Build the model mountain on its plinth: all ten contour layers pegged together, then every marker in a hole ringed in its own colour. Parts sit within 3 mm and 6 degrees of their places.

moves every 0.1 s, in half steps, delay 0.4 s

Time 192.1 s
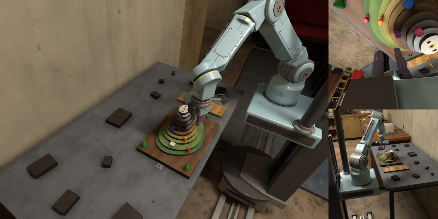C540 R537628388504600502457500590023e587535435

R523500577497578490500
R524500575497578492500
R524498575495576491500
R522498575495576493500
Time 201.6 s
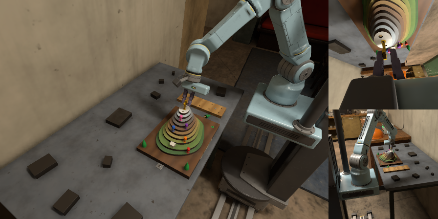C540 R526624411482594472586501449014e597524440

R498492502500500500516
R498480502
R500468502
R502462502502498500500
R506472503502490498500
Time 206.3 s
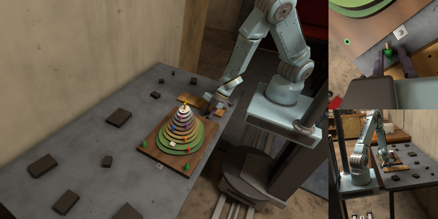C540 R561659430463590476444499583030e592532430

hold
R500500500500500500470
hold
hold
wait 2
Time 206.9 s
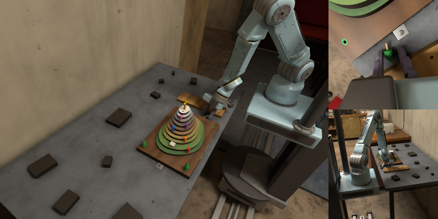C540 R561660430463590476444499583030e591534430

hold
hold
hold
R500496500
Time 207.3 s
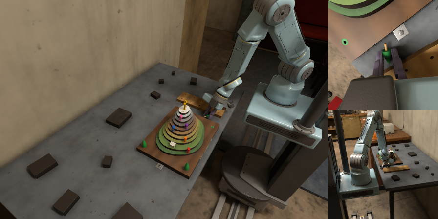C540 R561660430463590476444499583017e591534430

R500488500
R502470500
R502452500
R502444500
R500444500502498498500
R502458498511492491500
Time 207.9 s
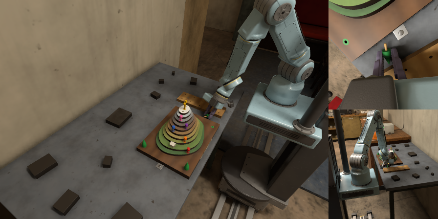C540 R561659430463590476444499583016e592532430

R502476496522488486500
R502490496528484485500
R504498496532480486500
R502500496534478488500
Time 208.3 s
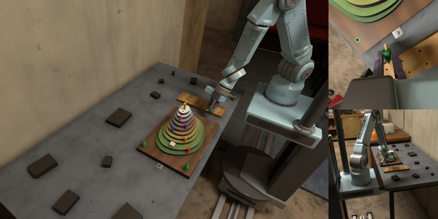C540 R561647430464590476444499583016e601522437

R503500492540470486500
R505500491546462485500
R505500489546460487500
R506500487543458491500
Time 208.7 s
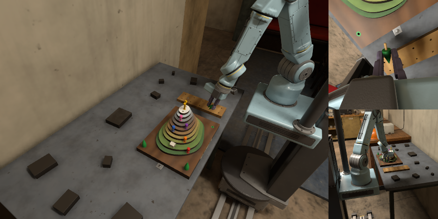C540 R562644429476597491434490574017e604519444

R503498488541460497500
R499498488538462500500
R500498486538462502500
R500498486538464506500
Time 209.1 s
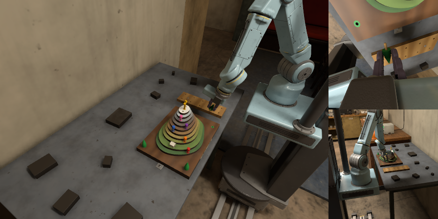C540 R563644427484597517416478549017e600521443

R500496486537468508500
R498496486537470508500
R498496486537474508500
R500496486537476508500
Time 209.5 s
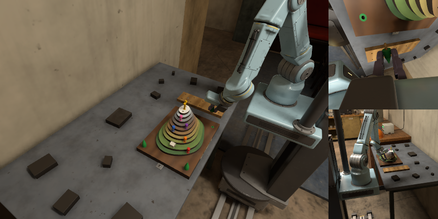C540 R563644424477589540406470513017e601525431

R500494484540480507500
R500494484541484507500
R502496484544488503500
R502498484542490499500
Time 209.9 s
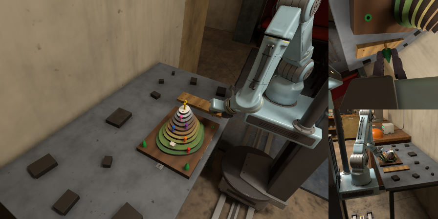C540 R563643421461573556408465482017e604529417

R502502486543494495500
R504508486543496493500
R504514486537498490500
R503518488529500489500
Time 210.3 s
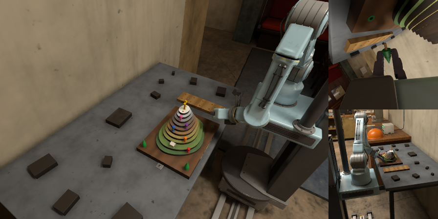C540 R563641418450552570413471460017e607537402

R501522492521500490500
R500524496513500493500
R500520500
R500516500
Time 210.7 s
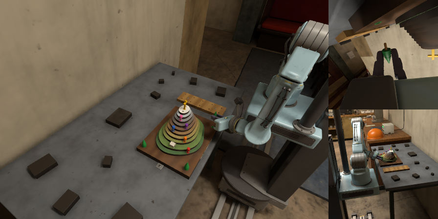C540 R563643414450531581414490450017e609549390

hold
R500504500
hold
hold
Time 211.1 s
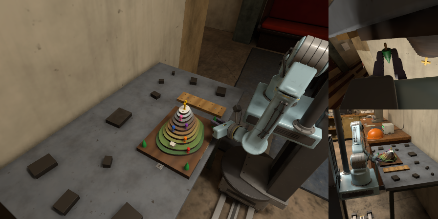C540 R564648413452525584413500450017e609557385

hold
hold
hold
R500502498502500500500
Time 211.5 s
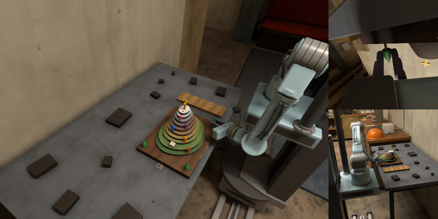C540 R563649413451525584413499450017e608557385

R500506496504500500500
R500506496504500500500
R498506498
R498506498502500500500
R500508500
R500508500
R500510500
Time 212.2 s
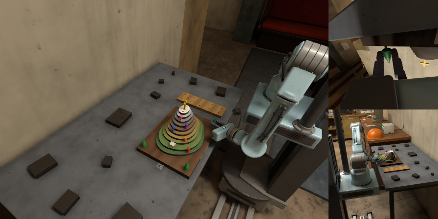C540 R564650413451523584413500450017e609559384

R500510500
R500510500
R500506500
R500504500
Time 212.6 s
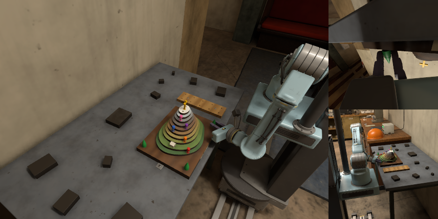C540 R563651413451522585413501450017e608561383

hold
hold
R500502500500500498511
R502502500
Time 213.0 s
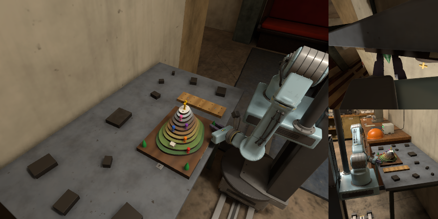C540 R563653413451522585413500450017e608563382

hold
hold
hold
hold
hold
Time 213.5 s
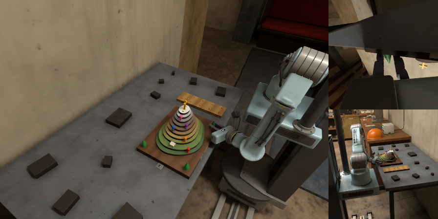C540 R564653413451522585413501450024e608563382

R502498502
R504496502
R504492500
R502482496
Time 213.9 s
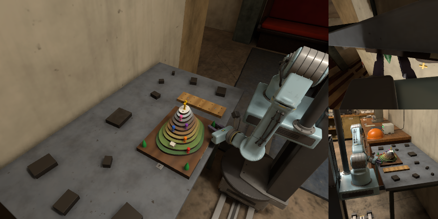C540 R564653413452522585413501450028e608563382

R505466493
R507450489498500500500
R508438485496500500500
R510430483494500497500
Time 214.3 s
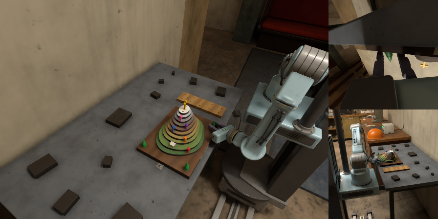C540 R564652413452522585413501450028e608562382

R512428483489500493500
R510430483485500490500
R508432483483500490500
R510436483481500490500
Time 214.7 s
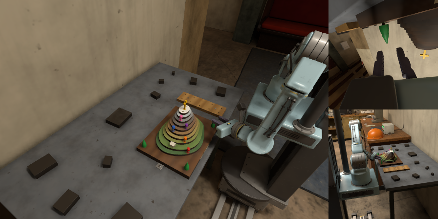C540 R566640410452524584413500450028e612553385

R510448487483500490500
R505462491487502492500
R503478494493502495500
R500490498496500498500
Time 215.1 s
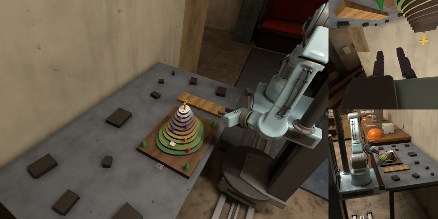C540 R568625406453537580414501450028e618536395

R500498498
hold
hold
hold
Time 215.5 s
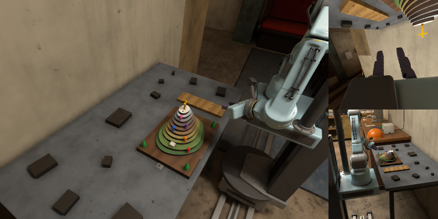C540 R569617404456546577413501450028e622527403

hold
hold
hold
hold
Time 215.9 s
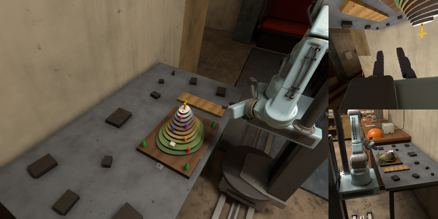C540 R569617404456547577413500450028e622527404

hold
hold
hold
hold
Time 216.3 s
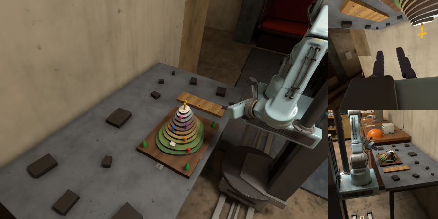C540 R569617404456547577413500450028e622527403

done
